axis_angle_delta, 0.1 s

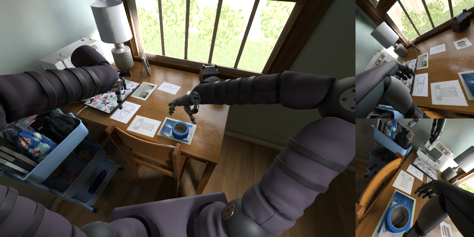R 535 -106 159, 0 0 -100, 61 79 0, 114, tips 15 -25 137, 21 109 141, 4 110 141, -13 110 136, -28 111 118. L 585 168 291, 0 0 -100, -100 0 0, 114, tips 15 24 137, 21 -109 141, 4 -109 141, -13 -110 136, -28 -111 118. Camera 49 -11 730, 64 -9 -76, -14 -99 0

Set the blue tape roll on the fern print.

right position: -1.5 -0.2 3.5; rotation: 0.13 0.95 0.27 0.4; thumb: 0.1 0.0 0.0; index: 0.0 0.0 0.0; middle: 0.0 0.1 0.0; ring: 0.0 -0.1 0.0; little: 0.0 0.0 0.0
left position: 0.0 0.0 0.0; rotation: 0.11 -0.99 0.07 0.1
